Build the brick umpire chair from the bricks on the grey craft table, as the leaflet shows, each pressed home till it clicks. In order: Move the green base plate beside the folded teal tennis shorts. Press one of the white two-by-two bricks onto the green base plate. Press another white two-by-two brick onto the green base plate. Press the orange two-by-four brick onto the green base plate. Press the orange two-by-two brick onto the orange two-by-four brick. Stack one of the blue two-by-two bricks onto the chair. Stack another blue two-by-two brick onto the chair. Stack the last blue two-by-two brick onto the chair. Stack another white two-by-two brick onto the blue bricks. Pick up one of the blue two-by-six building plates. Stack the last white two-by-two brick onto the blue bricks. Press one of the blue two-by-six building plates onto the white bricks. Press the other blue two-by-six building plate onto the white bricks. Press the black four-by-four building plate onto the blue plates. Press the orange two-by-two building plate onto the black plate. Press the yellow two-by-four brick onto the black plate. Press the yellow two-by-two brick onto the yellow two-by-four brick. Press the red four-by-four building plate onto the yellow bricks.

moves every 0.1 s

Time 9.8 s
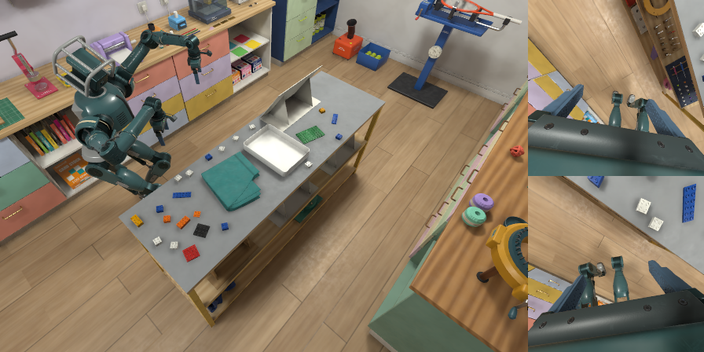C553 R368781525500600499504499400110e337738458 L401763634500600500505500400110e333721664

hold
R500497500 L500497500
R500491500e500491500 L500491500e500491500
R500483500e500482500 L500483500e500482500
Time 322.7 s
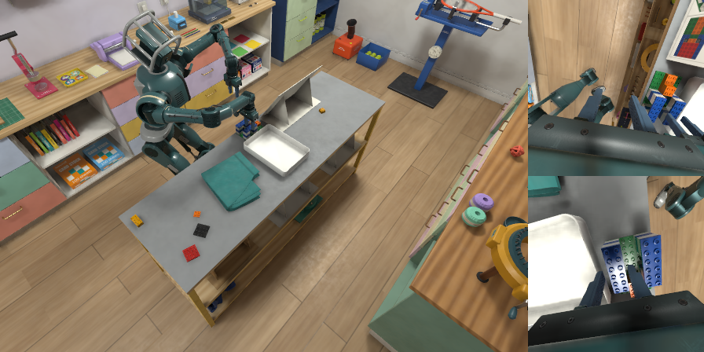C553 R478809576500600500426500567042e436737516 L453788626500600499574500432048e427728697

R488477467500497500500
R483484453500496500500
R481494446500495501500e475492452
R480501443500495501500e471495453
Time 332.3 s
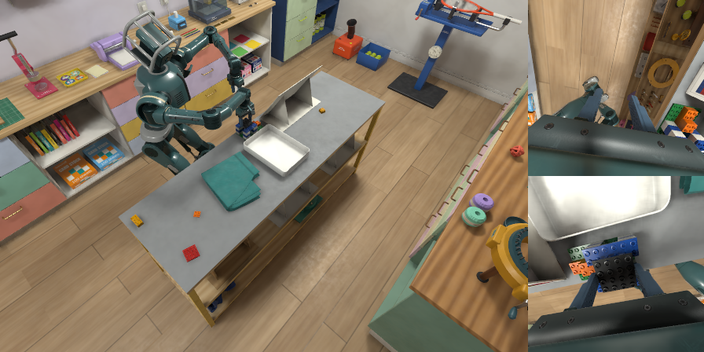C553 R472807582500600500432500427063e437740516 L454805650500600500574500432048e413738712

R502506500
R501506500
R500503501
hold
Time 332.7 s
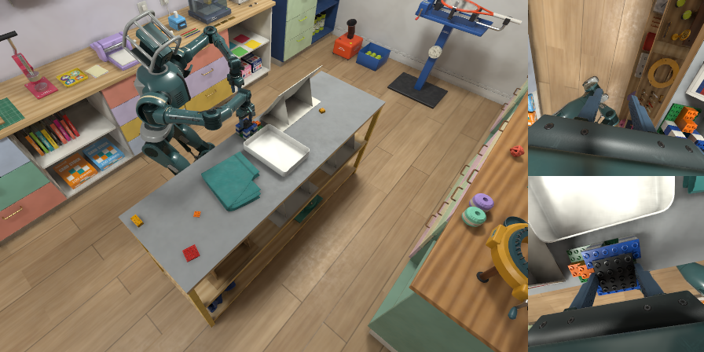C553 R472810582500600500432500427063e437741517 L454805650500600500573500432048e413738712

R500500500
hold
hold
R500500500
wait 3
R500501500
R500503500
R500505500
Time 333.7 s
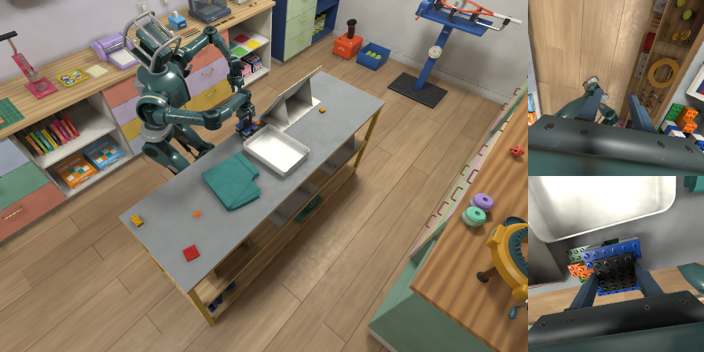C553 R472810582500600500432500427063e437742517 L454805650500600500573500432048e413738712

R500507500
R500511500
R500515500
R500517500
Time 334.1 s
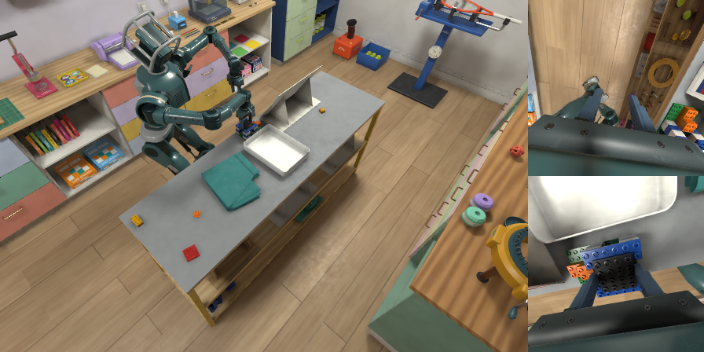C553 R472811582501600499432500427063e437742517 L454805650500600500573500432048e413738712

R500514500
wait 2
R500507500
R500501500501500501511
R500500500
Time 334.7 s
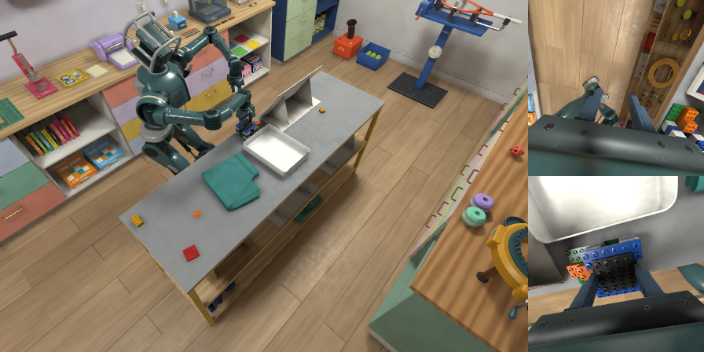C553 R472811582500600500432500427066e437742517 L454805650500600500573500432048e413738712

hold
hold
R500498500
R500492500
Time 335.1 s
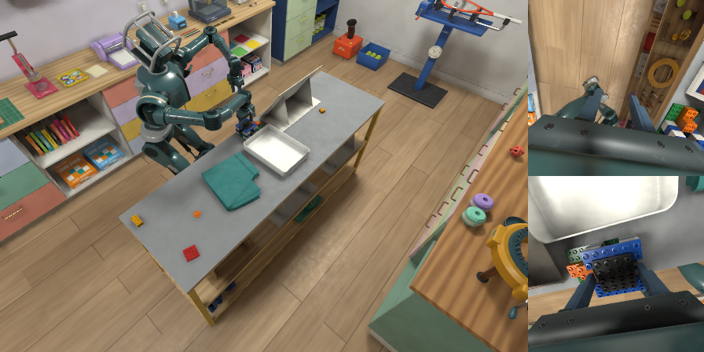C553 R472811582500600500432500427074e437742517 L454805650500600500573500432048e413738712

R499485497
R493479484500503500500
R487478469500507500500
R482485455500509500500
